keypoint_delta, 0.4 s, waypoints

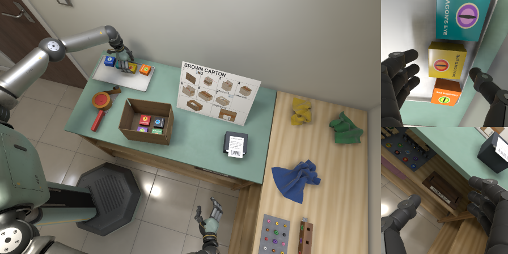R 79 1135 8, -1 56 83, 83 -46 32, 70, tips 0 -45 145, 23 43 147, 0 43 146, -23 43 147. L -389 1167 851, 12 99 -3, 22 1 97, 75, tips 0 47 145, 23 -46 146, 0 -46 146, -23 -46 146. Base. Camera 1224, 0 94 35, 100 0 0

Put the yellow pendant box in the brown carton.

R500500500497502498504498501t500500500i500500500m500500500r500500500 L503520505496501477504501521t500488500i500512500m500513500r500512500
